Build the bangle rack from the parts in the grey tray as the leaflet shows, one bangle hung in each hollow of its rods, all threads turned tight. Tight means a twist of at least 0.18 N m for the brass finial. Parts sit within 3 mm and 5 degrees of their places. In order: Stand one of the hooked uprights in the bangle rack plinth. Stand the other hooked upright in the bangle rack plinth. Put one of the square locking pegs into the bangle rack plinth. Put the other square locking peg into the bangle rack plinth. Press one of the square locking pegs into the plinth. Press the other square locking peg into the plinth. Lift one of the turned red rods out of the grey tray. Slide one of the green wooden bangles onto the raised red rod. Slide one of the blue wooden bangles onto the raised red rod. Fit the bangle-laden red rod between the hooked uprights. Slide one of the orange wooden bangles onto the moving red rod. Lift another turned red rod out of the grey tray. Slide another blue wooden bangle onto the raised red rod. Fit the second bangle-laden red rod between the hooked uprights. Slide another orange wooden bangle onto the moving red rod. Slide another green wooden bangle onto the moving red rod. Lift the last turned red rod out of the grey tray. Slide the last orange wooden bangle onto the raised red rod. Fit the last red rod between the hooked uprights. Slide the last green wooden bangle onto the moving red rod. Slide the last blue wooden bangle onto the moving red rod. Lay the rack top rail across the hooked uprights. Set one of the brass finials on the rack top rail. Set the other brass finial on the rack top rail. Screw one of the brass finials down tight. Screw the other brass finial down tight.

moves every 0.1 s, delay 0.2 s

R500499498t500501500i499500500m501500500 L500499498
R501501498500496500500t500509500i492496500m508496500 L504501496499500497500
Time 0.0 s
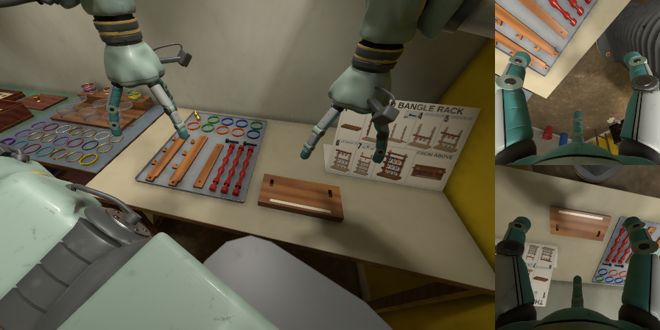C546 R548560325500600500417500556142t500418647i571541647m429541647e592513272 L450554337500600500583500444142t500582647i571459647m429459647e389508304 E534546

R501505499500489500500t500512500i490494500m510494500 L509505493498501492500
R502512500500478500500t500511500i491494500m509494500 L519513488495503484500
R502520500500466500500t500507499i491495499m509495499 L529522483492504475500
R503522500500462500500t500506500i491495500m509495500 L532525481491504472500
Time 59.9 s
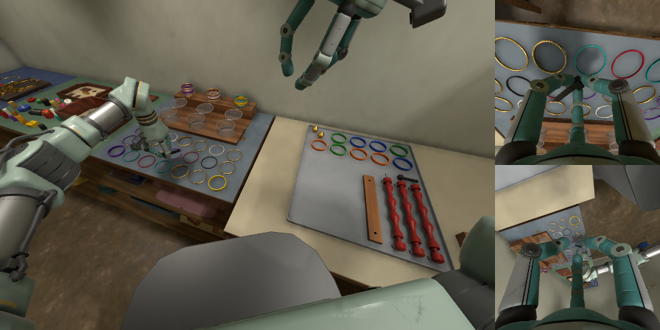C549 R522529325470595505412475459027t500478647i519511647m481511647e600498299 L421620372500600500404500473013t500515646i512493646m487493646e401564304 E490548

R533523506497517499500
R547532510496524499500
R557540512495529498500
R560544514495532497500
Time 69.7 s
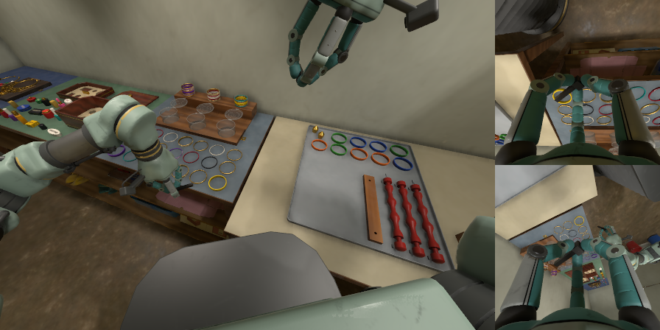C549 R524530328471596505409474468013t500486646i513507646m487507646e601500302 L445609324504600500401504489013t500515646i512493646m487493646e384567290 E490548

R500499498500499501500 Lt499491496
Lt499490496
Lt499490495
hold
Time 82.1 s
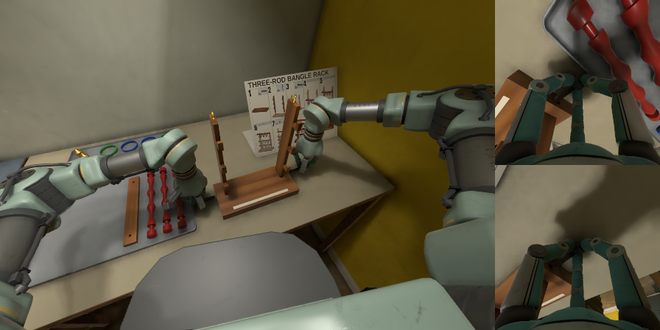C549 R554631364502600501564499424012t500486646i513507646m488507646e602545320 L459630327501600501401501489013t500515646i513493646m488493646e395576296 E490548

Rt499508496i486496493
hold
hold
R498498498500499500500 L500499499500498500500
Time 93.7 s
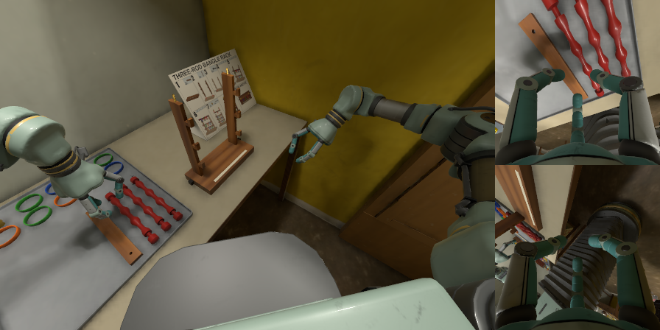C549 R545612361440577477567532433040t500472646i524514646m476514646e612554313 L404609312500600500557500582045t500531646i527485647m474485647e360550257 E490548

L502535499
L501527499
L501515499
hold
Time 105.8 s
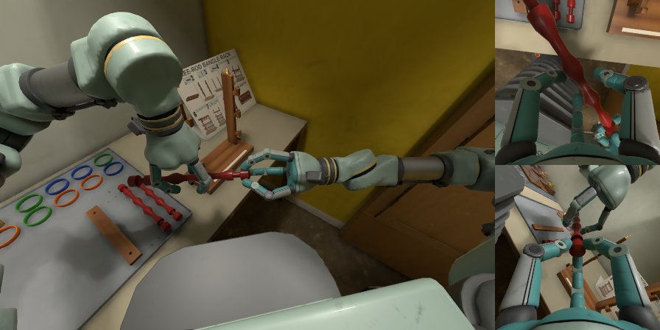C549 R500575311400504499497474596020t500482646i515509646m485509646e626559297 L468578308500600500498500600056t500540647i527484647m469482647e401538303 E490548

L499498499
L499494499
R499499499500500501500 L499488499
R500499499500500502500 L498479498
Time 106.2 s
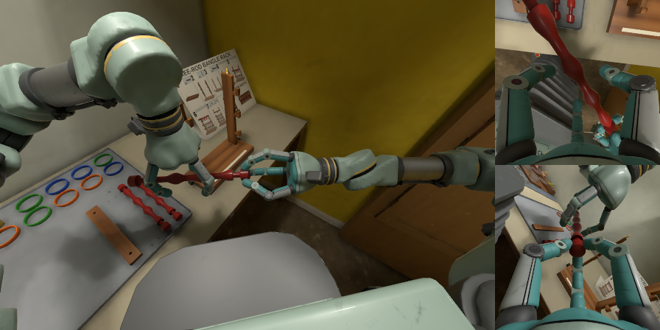C549 R500575311400504499497474596020t500482646i515509646m485509646e626559296 L468578308500600500498500600075t500546647i539477647m461478647e401538303 E490548

R500499499500500503500 L495473498
R500499499500500504500 L485472497
R499499498500500504500 L471476498
R498499498500500504500 L452484497
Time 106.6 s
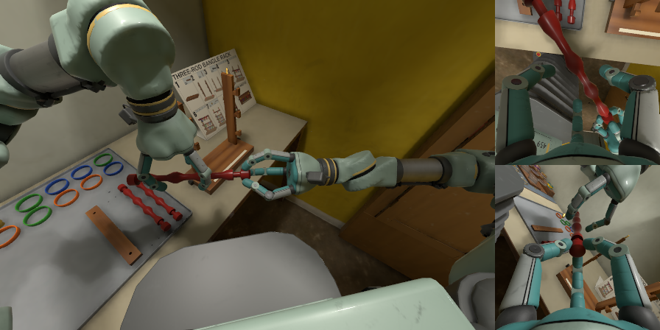C549 R500575311400502498498474596020t500482646i515509646m485509646e626560296 L467571308500600500498500600075t500546647i540477647m461477647e401533302 E490548

R498499498500500504500 L438491497
R498499499 L428497496
R499499499500500503500 L426499496
L426500496
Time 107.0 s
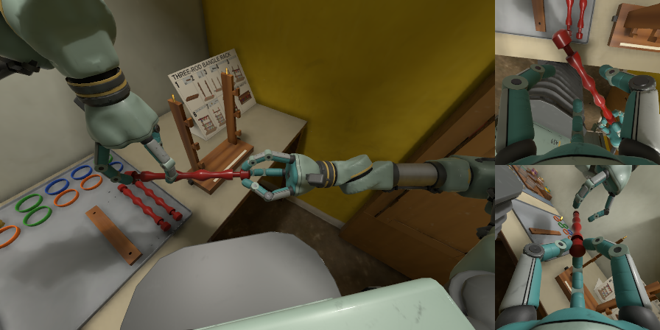C549 R500575311400497498499474597020t500482646i515509646m485509646e626564295 L450566307500600500498500600075t500546647i540477647m461477647e388529292 E490548

L427503497
L428510499500501500500
L430517501500502500500
L432525503500503500500
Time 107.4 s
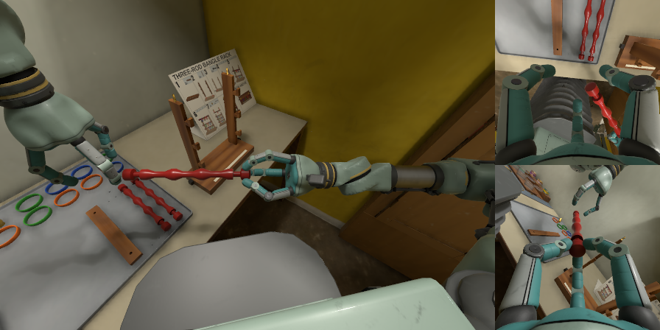C549 R501575311400495498500474597020t500482646i515509646m485509646e627566295 L424567307500600500498500600075t500546647i540477647m461477647e370529271 E490548

L434531504500504501500
L435534505500504501500
L435535505501504501500
Ri479490487m520487487 L435534506501504501500
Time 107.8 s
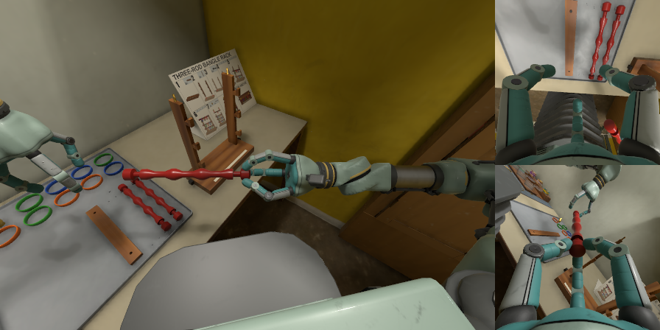C549 R501575311400495498500474597020t500482646i515509646m485509646e627566295 L399576308501600499501501600075t500546647i540477647m461477647e361535254 E490548

L435534505501504501500
L435534505501504501500
L435535505501504501500
L436535506500504501500
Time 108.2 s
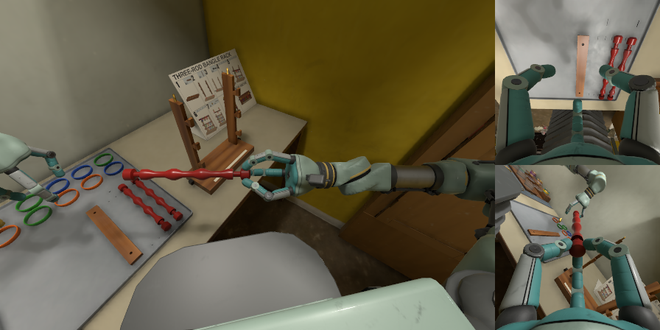C549 R501575311400495498500474597020t500482646i515509646m484509646e627566295 L376589311501600500506500600075t500546647i540477646m461477647e357542245 E490548

L438536506500503501500
L441540506
L445544505501502501500
L450546504
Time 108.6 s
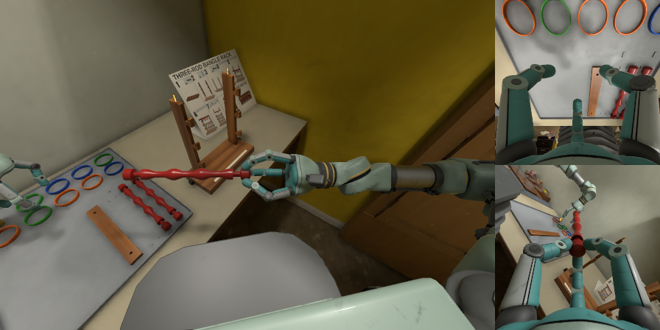C549 R501575311400496498500474597020t500482646i515509646m484509646e627566295 L353603313501600499511501599075t500546647i540477647m461477647e356546243 E490548

L456545504
L467537504
L478526503
L489513502
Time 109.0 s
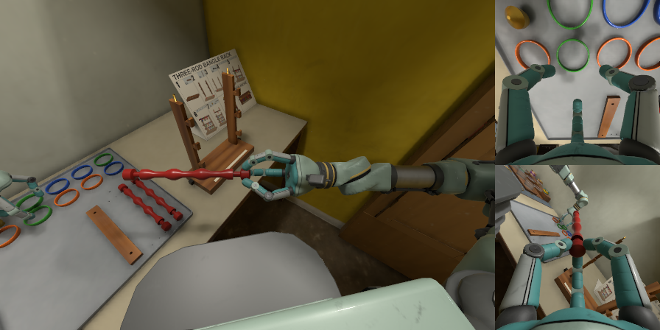C549 R501575311400496498500474597020t500482646i515509646m484509646e627566295 L334619314500600499512500599075t500546647i540477646m461477647e357552247 E490548

hold
hold
hold
hold
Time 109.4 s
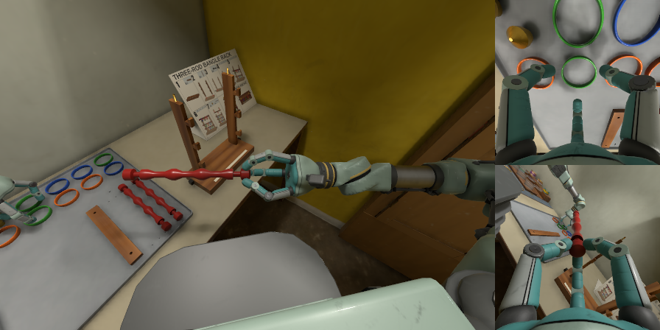C549 R501575311400496498500474597020t500482646i515509646m484509646e627566295 L330625315500600500512500599075t500546647i540477646m461477647e359555251 E490548

hold
hold
L502498499
R502499499 L503497500
Ri480488488m521487487
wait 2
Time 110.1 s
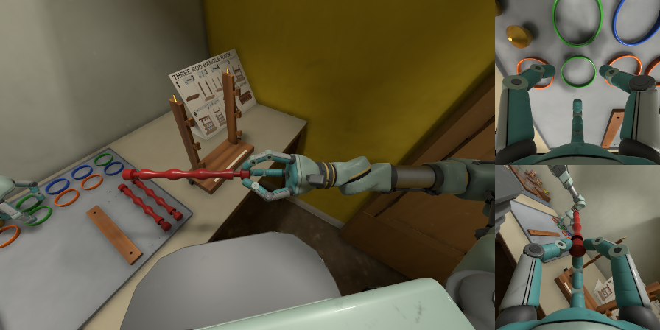C549 R501575311400495498500474597020t500482646i515509646m484509646e627566295 L330625315500600500512500599075t500546647i540477646m461477647e358555251 E490548

R501498499500500500500 L501503499
L500509499
R501498499500500499500 L500515500
R501499499 L501517500
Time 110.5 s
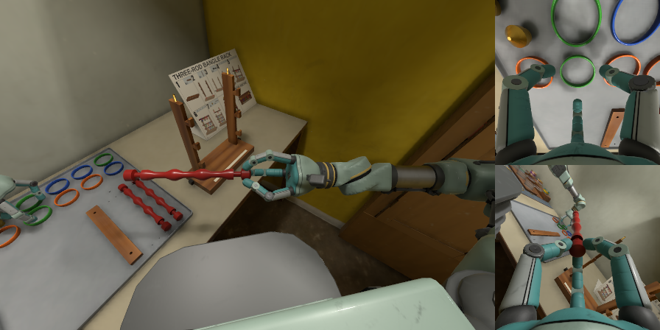C549 R501575311400496498500474597020t500482646i515509646m485509646e627566295 L330625316500600500512500599075t500546647i540477646m461477647e358555251 E490548

L501515500
L501511499
L501505499
hold
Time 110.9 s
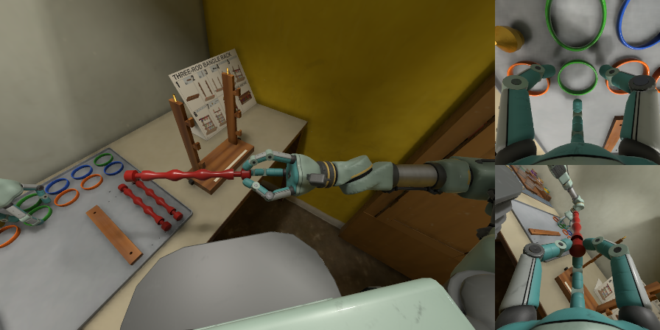C549 R501575311400497498499474597020t500482646i515509646m485509646e627565295 L330631316500600500512500599075t500546647i540477646m461477647e359558252 E490548

hold
hold
Lt500495500i496503500m504503500
hold
Lt500495500i496503500m504502500
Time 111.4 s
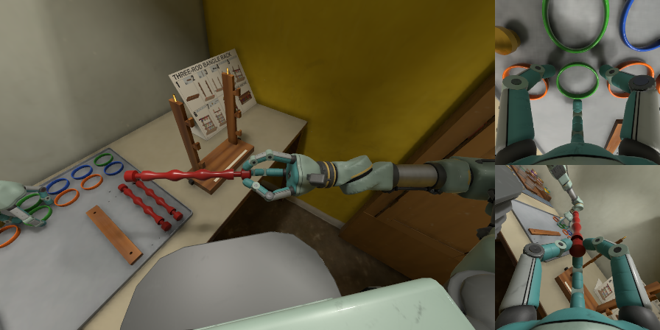C549 R501575311400497498499474597020t500482646i515509646m485509646e627565295 L330633316500600500512500599075t500546647i540477646m461477647e359559253 E490548

Lt500495500i496502500m505502500
Lt500495500i496502500m505502500
Lt500498499m503502499
Lt500495498i492505498m507505498
Ri479489487 Lt500491498i488507497m512507497
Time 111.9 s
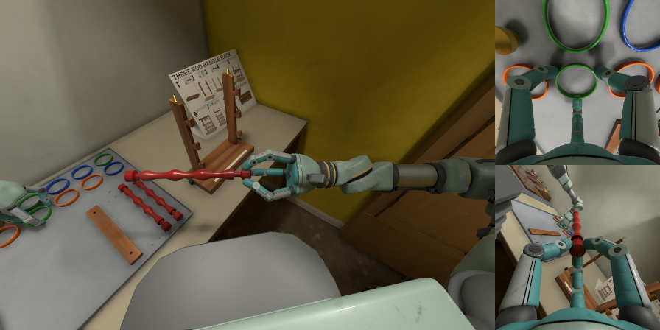C549 R501575311400497498499474597020t500482646i515509646m485509646e627565295 L330633316500600500512500599065t500539647i536479647m465480647e359559253 E490548

L501495499i488507497
L501487499
L505476499501500497500
L512464498502499492500
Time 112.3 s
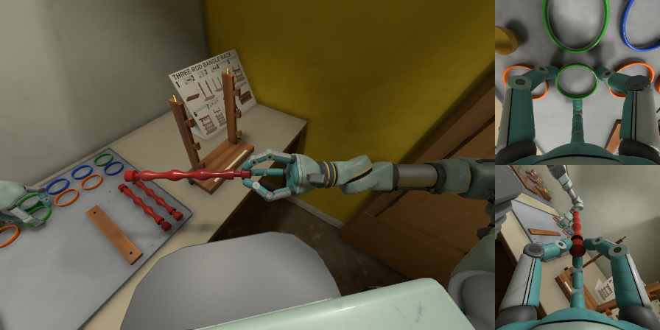C549 R501575311400497498499474597020t500482646i515509646m485509646e627565295 L330632316500600500512500599063t500539646i535480646m466481647e359559252 E490548

L525458496503498484500
L540457495506497473500
L554460494508496464500
L563462493509495457500
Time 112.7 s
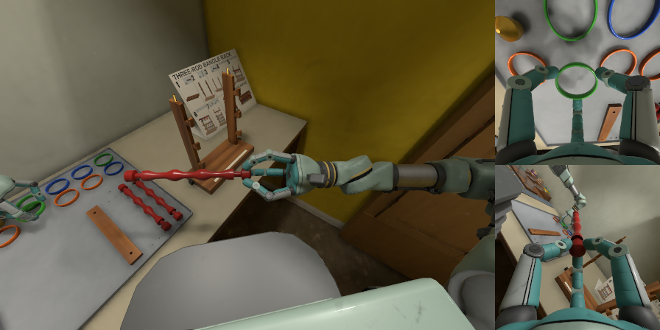C549 R501575311400497498499474597020t500482646i515509646m485509646e627565295 L334622315508600502511497599063t500539647i535480646m466480647e358555250 E490548

L568464492510495454500
L570465492510494453500
L570465492510494453500
L570465492510494453500
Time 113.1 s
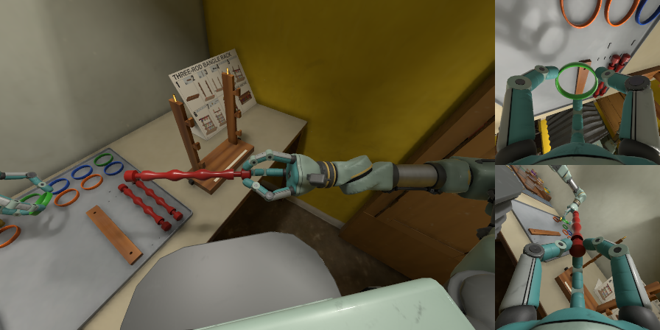C549 R501575311400497498499474597020t500482646i515509646m485509646e627565295 L356609314553584513501484599063t500539647i535480646m466480647e356555243 E490548

L570465492510494453500
L571466492510494453500
L572466493511494453500
L573467493510494453500
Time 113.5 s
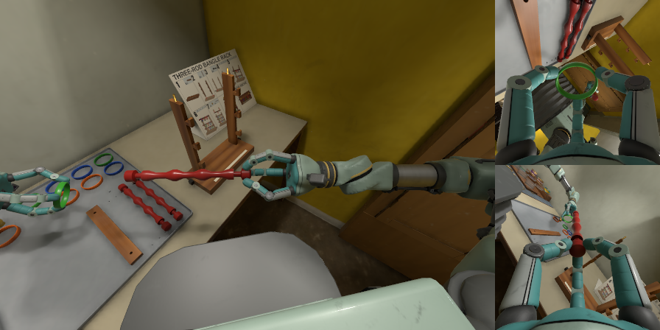C549 R501575311400497498499474597020t500482646i515509646m485509646e627565295 L382595312588541526482476596063t500539647i535480646m466480647e355558231 E490548

L570470494509494456500e501511499
L567475495507495462500
L556481497505496472500
L542489498503497484500
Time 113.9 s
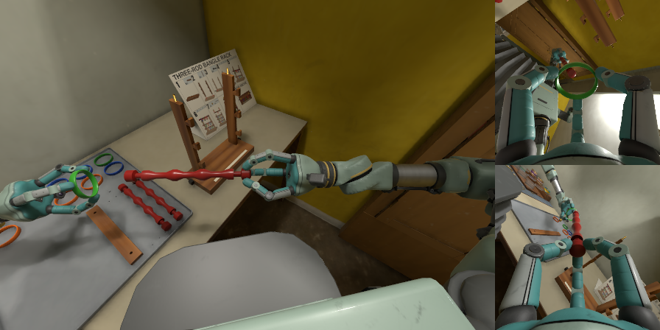C549 R501575311400497498499474597020t500482646i515509646m485509646e627565296 L407582310593484534464480591063t500539647i535480646m466480647e355561226 E490548

L526494498501499493500
hold
hold
L501499499500500500500
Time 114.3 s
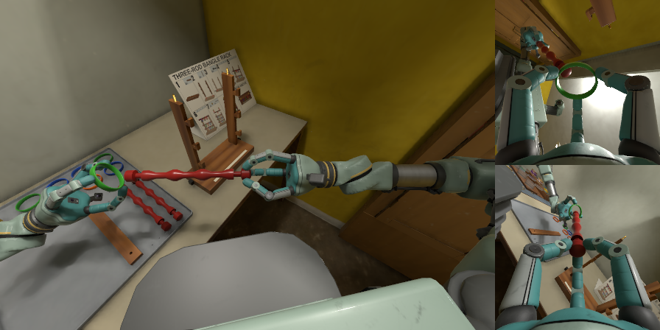C549 R501575311400497498499474597020t500482646i515509646m485509646e627565295 L423577309584460536455486588063t500539647i535480646m466480647e356566229 E490548

hold
hold
L508499499
L517499499
L531499500
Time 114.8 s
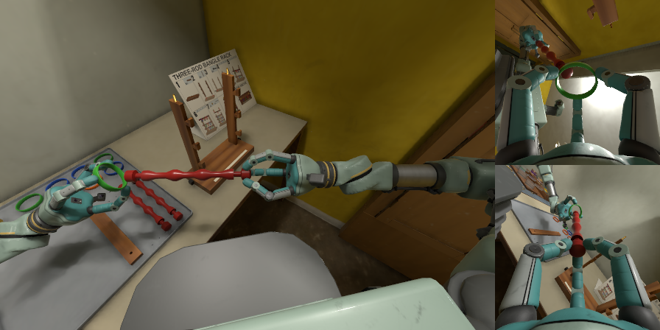C549 R501575311400497498499474597020t500482646i515509646m485509646e627565295 L424577309584459536456486589063t500539647i535480646m466480647e356566229 E490548

L541499500
L549499500
L552500500
L553500500
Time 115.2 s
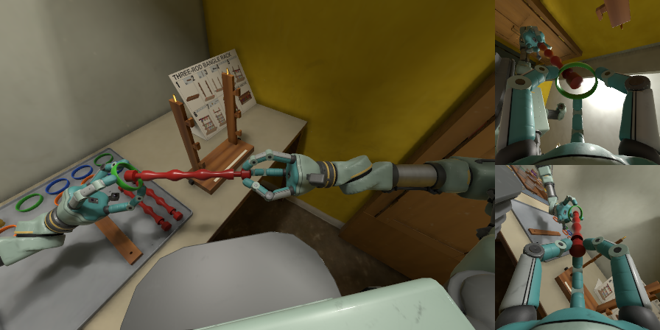C549 R501575311400497498499474597020t500482646i515509646m485509646e627565295 L435577309584459536456486589063t500539647i535480646m466480647e356569232 E490548

L553500500e510522527
L553500500e512524529
L553500500e515526530
L552500500e518529530
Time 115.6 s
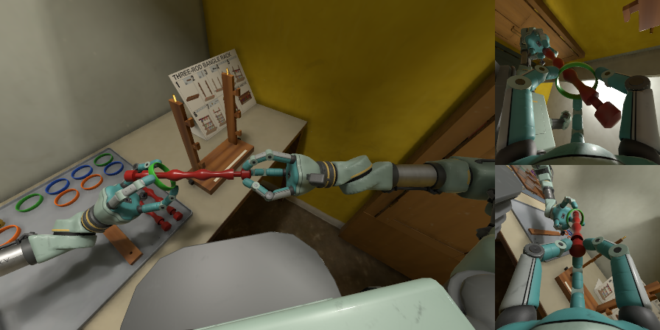C549 R501575311400497498499474597020t500482646i515509646m485509646e627565295 L454577310584459536456486588063t500539647i535480646m466480647e359576239 E490548

L550500500500502501500
L545501501500507502500
L538502502500512503500
L529504503500515504500
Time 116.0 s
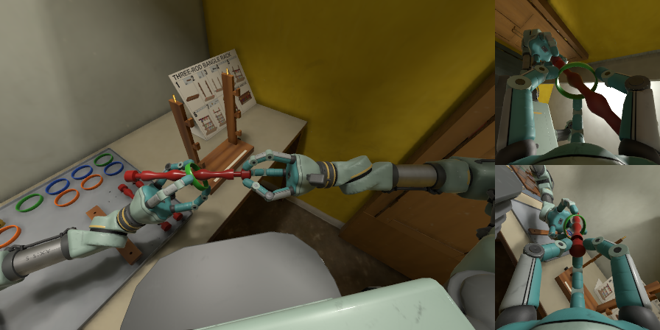C549 R501576311400497498499474597020t500482646i515509646m485509646e627565295 L473578310585459534457486589063t500539647i535480646m466480647e365586250 E490548

L521506502500516504500
L512506501500512503500
L506505500500507502500
L502504499500503501500
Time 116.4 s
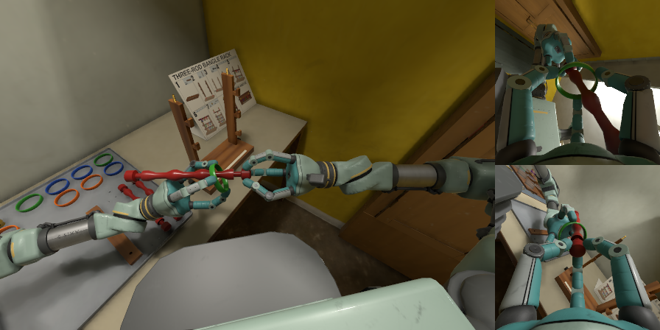C549 R501576311400497498499474597020t500482646i515509646m485509646e627565295 L483580311591463519474485595063t500539647i535480646m466480647e370586263 E490548

hold
hold
hold
hold
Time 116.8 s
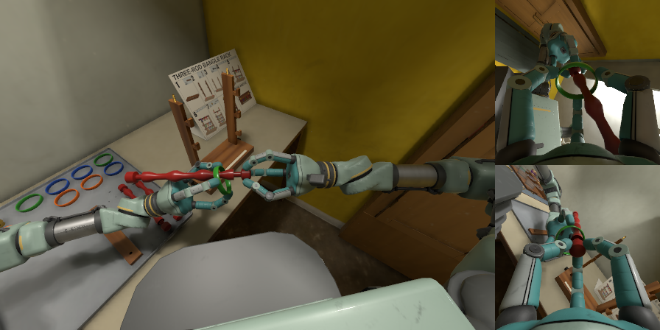C549 R501576311400497498499474597020t500482646i515509646m484509646e627565295 L484581311592464515478484596063t500539647i535480646m466480647e371585266 E490548

hold
L499500499
L498500498
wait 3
Lt500494499i491505498m509505498
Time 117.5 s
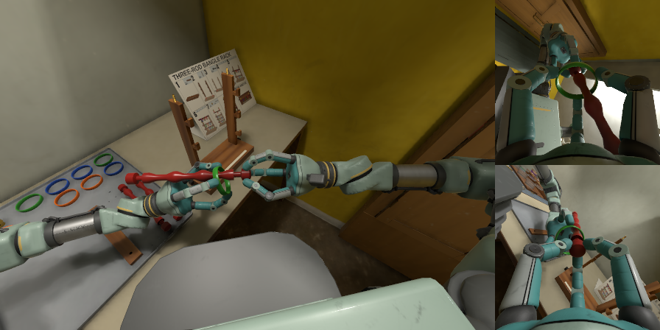C549 R501576311400497498499474597020t500482646i515509646m484509646e627565295 L483582310592464515478484596063t500539647i535480646m466480647e371585266 E490548

Lt500498500i497502500m503502500
Lt500501500i501500500m499500500
Lt500502500i502499500m498499500
Lt500502500i502499500m498498500
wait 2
Lt500501500
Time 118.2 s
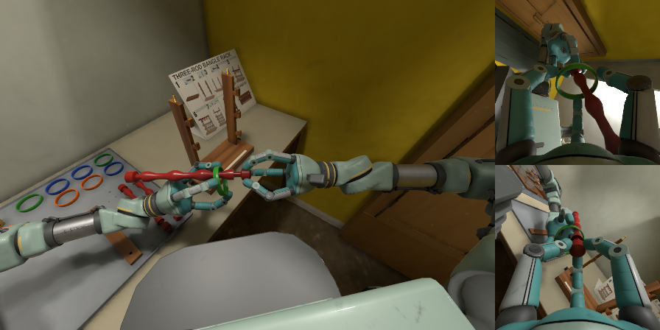C549 R501575311400497498499474597020t500482646i515509646m484509646e627565295 L483582310592464515478484596068t500542647i537479647m463479647e371585266 E490548

hold
hold
hold
Lt500503500i502499500m498499500
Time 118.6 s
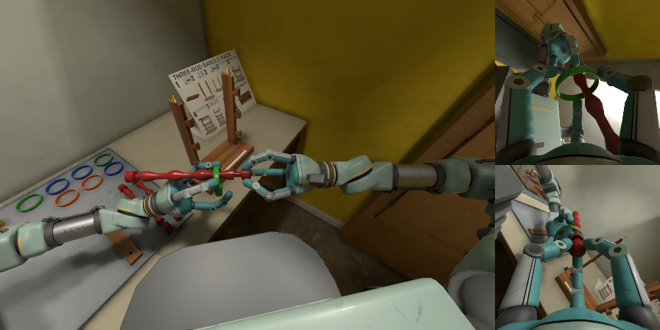C549 R501575311400497498499474597020t500482646i515509646m484509646e627565295 L483582310592464515478484596070t500543647i537479647m463479647e371585266 E490548

hold
Lt500502500
Li501499500
hold
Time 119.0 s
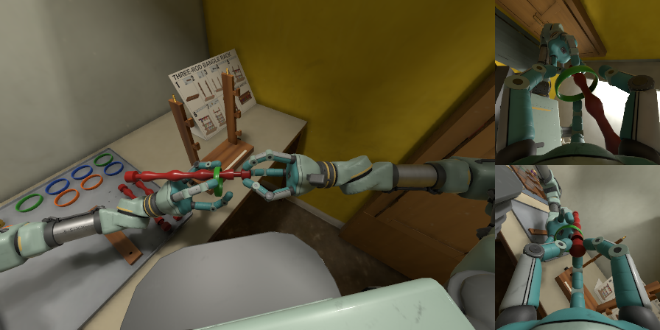C549 R501575311400497498499474597020t500482646i515509646m484509646e627565295 L483582310592464515478484596073t500545647i539478647m462478647e371585266 E490548

hold
L500500499t500506500i505497500m494497500
L499501499
L496503499
L489505498
L475506497
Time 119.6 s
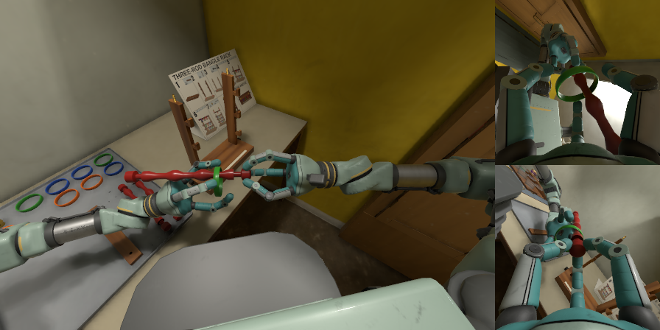C549 R501575311400497498499474597020t500482646i515509646m484509646e627565295 L483582311592464515478484596084t500550647i543475647m457475647e371585266 E490548

L461507495e484485480
L445508494e480479473
L435509493500501500500e480478469
L432509492501503503500e481477468
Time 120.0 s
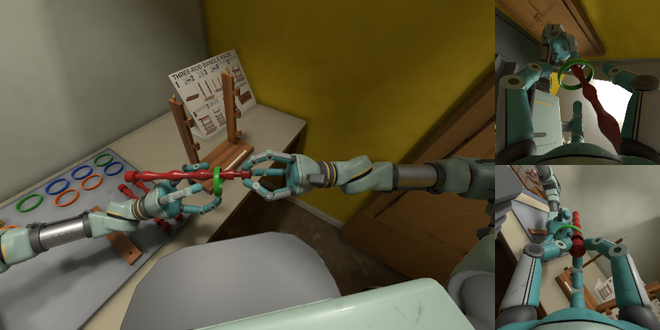C549 R501575311400497498499474597020t500482646i515509646m484509646e627565295 L474585310592464515478484596085t500551647i544475647m456475647e368582262 E490548

L436510491503507508500e485477475
L446512491506513518500e490474489
L455515492507519528500e494470502
L458519497507522538500e497465511
